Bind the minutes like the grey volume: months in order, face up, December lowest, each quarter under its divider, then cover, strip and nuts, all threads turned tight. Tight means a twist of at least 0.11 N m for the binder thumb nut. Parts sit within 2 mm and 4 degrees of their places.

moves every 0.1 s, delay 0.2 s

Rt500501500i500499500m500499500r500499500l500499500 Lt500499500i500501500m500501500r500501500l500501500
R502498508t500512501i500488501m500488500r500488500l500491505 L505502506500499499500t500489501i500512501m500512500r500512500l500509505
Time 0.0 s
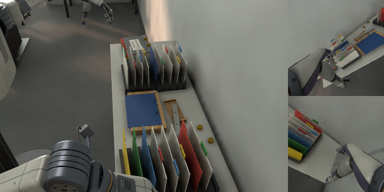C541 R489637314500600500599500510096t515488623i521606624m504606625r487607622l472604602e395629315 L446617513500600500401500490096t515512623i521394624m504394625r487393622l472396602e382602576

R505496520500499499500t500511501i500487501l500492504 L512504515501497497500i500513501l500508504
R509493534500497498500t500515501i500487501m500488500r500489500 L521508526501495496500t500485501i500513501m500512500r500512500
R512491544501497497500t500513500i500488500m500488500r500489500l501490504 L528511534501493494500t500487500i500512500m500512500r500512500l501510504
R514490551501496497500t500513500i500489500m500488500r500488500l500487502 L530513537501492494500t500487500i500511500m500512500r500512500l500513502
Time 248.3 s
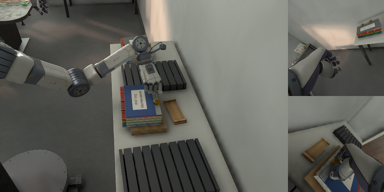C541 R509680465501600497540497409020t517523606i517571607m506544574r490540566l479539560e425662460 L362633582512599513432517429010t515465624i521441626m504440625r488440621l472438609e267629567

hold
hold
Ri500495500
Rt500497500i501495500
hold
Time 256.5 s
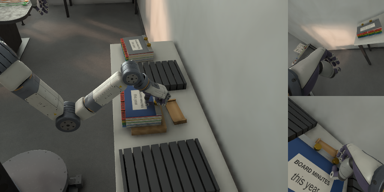C541 R511680444503600500598497518019t516523607i517571607m506543574r490540566l479539560e420679427 L362633582512599513432517429010t515465624i521441626m504440625r488440621l472438609e267629567

hold
hold
Ri501495500
Rt500497500i501495500
hold
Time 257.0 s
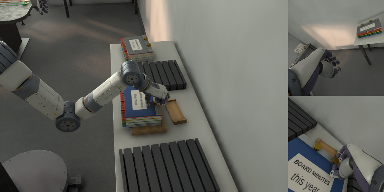C541 R511680444504600500598496518013t517527606i517566608m506543574r490540566l479539560e420679427 L362633582512599513432517429010t515465624i521441626m504440625r488440621l472438609e267629567

Rt500502499i500497499
Rt501511497i502491495m500500497r500500497l500500498
Rt502519493i503484491l501500497
Rt502517493i503484491m500500497r500500497
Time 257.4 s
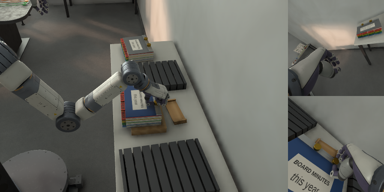C541 R511680444504600500598496518011t517527606i518563608m506543574r490540566l479539560e420679427 L363633582512599513432517429010t515465624i521441626m504440625r488440621l472438609e267629567

Rt502519491i503482490m500500497r500500497l501501497
Rt502521490i503480489m500500497r500500497
Rt502521489i503480487m500500497r500500497l500500498
Rm500500497r500500497l500500498
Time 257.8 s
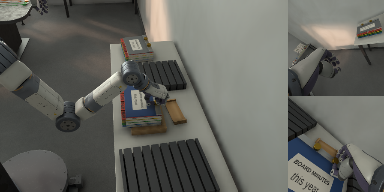C541 R511680444503600500598497518009t517529606i519562607m506544570r490540562l479540556e420679427 L362633582512598513432517429010t515465624i521441626m504440625r488440621l472438609e267629567

Ri504479487m500500497l500500498
Rm500500497r500501497l500501498
R500501500500504500500e500501496
R500500499500512500500m500500497l500501498e500501493
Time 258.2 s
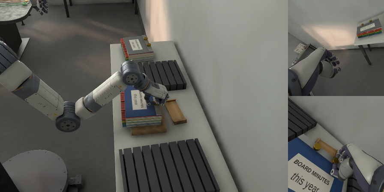C541 R511680444503600501598497518008t517530607i518562608m506544566r491540559l479540554e420679427 L362633582512598513432517429010t515465624i521441626m504440625r488440621l472438609e267629567

R500500499500522500500m500501498r499501499e499500499
R499500498500532500500e500499503
R499500498500534500500
R499501497500530500500t508520488m500501499r500501499l500501499e505497505
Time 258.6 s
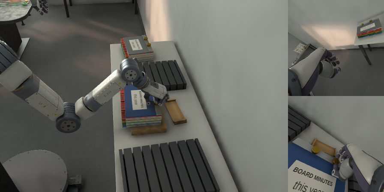C541 R511680445503600500600497498008t513530607i518563608m506544563r490541557l478541552e420679426 L362633582512599513432517429010t515465624i521441626m504440625r488440621l472438609e267629567

R499501496500521500500e507497498
R499501495499512500500e505499495
Rt514521487i504479486r500501499
R498501494500503501500
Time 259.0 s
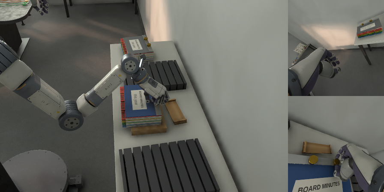C541 R511679445504600499594496465009t508531607i519563609m506545563r490542556l478542551e422678427 L362633582512599512432517429010t515465624i521441626m504440625r488440621l472438609e267629567

hold
hold
Rt504516491i503485491
R502500501t500506498i501495498
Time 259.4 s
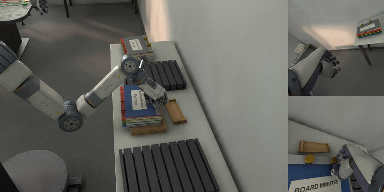C541 R510680443503600499593497462008t517530607i518561608m506545562r490543555l478542551e422678426 L362633582512598513432517429010t515465624i521441626m504440625r488440621l472438609e267629567

R501500500t499499500i500501500
R501500499t498496501i499503500
R501499498t499494501i499505500
R499494497t500498500i500503500m500499503r500499502l500499501
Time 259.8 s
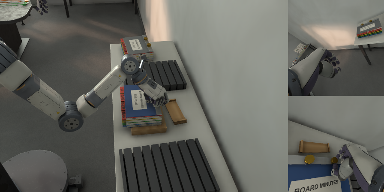C541 R510680443503600499593497462009t516530607i518562608m506545562r490543555l478542551e422678426 L362633582512598513432517429010t515465624i521441626m504440625r488440621l472438609e267629567

R493479496500499500500t500494499i499508500m500499505r500498504l500498504
R487464496500494500500t500489501i498514501m500498507r500499503l500499503
R480455495500479500500m500499507r500499506l501498505
R474453494500463500500t500493501m500500506l501500503
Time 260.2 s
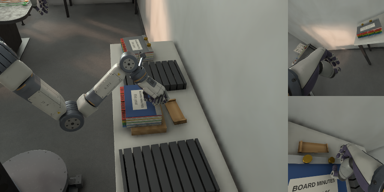C541 R509674442503600499593497463018t516524607i517569608m506544566r490541558l478540553e423678426 L362633582512599513432517429010t515465624i521441626m504440625r488440621l472438609e267629567

R472457492500458500500m500500504l500500503
R473462492500460500500r500500502l500500503e516491478
R474467493500463500500m500500501r500500502l500500502e521485453
R474471494500465500500m500500501r500500502e522480434
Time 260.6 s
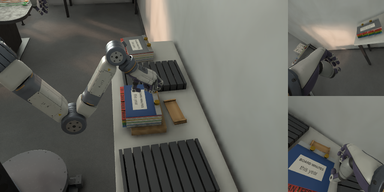C541 R497655439504600501599496515032t516515608i516580609m506543573r490541563l478540557e429675419 L362633582512598513432517429010t515465624i521441626m504440625r488440621l472438609e267629567

R473474493500467501500r500500502l501500501e518477435
R473477493500469502500e512478449
R475483494501473501500e506482458
R479490495501479501500e501487466
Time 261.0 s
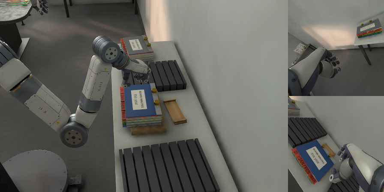C541 R488645437504600501585496553032t516515608i516580609m506543574r490541565l479540559e435669400 L362633582512598513432517429010t515465624i521441626m504440625r488440621l472438609e267629567

R487496497501488501500l500499500e499492480
hold
hold
hold
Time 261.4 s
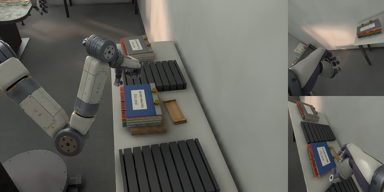C541 R481641436503600502569496572032t516515608i516580609m506543574r490540566l479539559e436663386 L362633582512598513432517429010t515465624i521441626m504440625r488440621l472438609e267629567

R500500500
hold
hold
hold
hold
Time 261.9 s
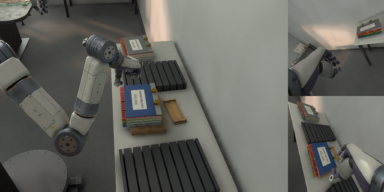C541 R481641436503600503569496572032t516515608i516580609m506543574r490540566l479539559e435663386 L362633582512599513432517429010t515465624i521441626m504440625r488440621l472438609e267629567

hold
hold
hold
hold
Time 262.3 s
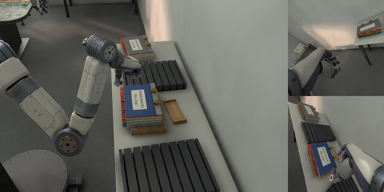C541 R481641436503600503569496572032t516515608i516580609m506543574r490540566l479539559e435663386 L362633582512599513432517429010t515465624i521441626m504440625r488440621l472438609e267629567

hold
hold
hold
hold
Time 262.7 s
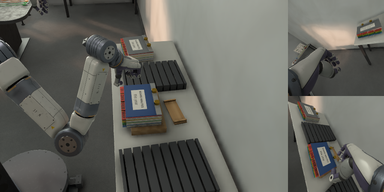C541 R481641436503600503569496572032t516515608i516580609m506543574r490540566l479539559e435663386 L362633582512599513432517429010t515465624i521441626m504440625r488440621l472438609e267629567

done
